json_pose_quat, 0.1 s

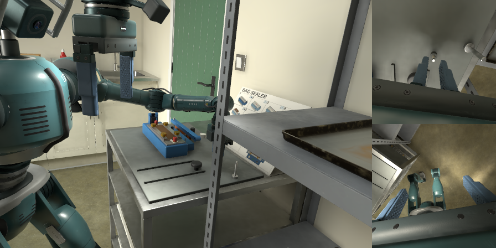R 379 -173 383, 0 0 -100, 0 -100 0, 110. L 534 336 64, 0 0 -100, 59 -81 0, 23. Base. Camera 577 -549 481, -18 93 -31, 98 21 5
{"right": {"position": [0.379, -0.173, 0.383], "rotation": [0.000, -1.000, 0.000, 0.000], "gripper": 0.110}, "left": {"position": [0.534, 0.336, 0.064], "rotation": [0.000, -0.950, -0.311, 0.001], "gripper": 0.023}, "base": [0.000, 0.000, 0.000]}

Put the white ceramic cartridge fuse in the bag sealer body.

{"left": {"position": [0.533, 0.336, 0.052]}}
